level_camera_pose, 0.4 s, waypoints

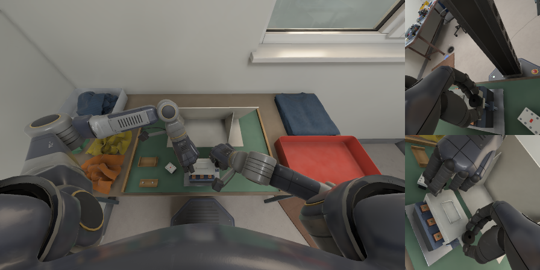R 62 531 193, 0 100 0, -55 0 83, 23, tips 13 25 124, 24 65 125, 6 62 125, -9 40 60, -21 39 54. L -69 533 189, 0 100 0, -49 0 87, 23, tips 16 -27 124, 24 -65 125, 6 -66 125, -9 -40 59, -22 -40 54. Base. Head 0 58. Camera 1472, 0 85 53, 100 0 0
R515633298500600500445500583023t500500500i500500500m500500500r500500500l500500500 L483633297500600500451500587023t500500500i500500500m500500500r500500500l500500500 B500500500 E500500

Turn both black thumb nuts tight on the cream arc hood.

R515633298501600500402501519030t502499499i500505500m500507500r500500503l500500502 L482633297499600500404499526028t499502500i500497500m501497500r500500503l501501503
